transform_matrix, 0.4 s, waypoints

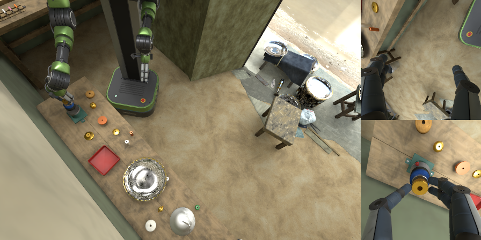R 614 -143 183, 0 1 -100, 7 100 1, 33, tips 0 -27 145, 12 22 146, -12 22 146. L 329 246 157, 43 4 -90, -90 -9 -43, 126, tips 0 75 145, 12 -74 147, -12 -74 147. Base. Camera 1081 479 1226, -41 2 -91, -14 99 9
right matrix: -0.998 0.066 0.001 0.614 0.066 0.998 0.007 -0.143 -0.001 0.007 -1.000 0.183; gripper: 0.033; thumb: 0.000 -0.027 0.145; index: 0.012 0.022 0.146; middle: -0.012 0.022 0.146
left matrix: 0.098 -0.897 0.430 0.329 -0.995 -0.089 0.041 0.246 0.002 -0.432 -0.902 0.157; gripper: 0.126; thumb: 0.000 0.075 0.145; index: 0.012 -0.074 0.147; middle: -0.012 -0.074 0.147
base: 0.000 0.000 0.000

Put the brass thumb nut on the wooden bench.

right matrix: -0.996 0.088 -0.001 0.614 0.088 0.996 -0.002 -0.144 0.001 -0.002 -1.000 0.184; gripper: 0.007; thumb: 0.000 -0.008 0.139; index: 0.012 0.008 0.142; middle: -0.012 0.007 0.142
left matrix: 0.098 -0.897 0.431 0.329 -0.995 -0.089 0.041 0.246 0.002 -0.433 -0.902 0.157
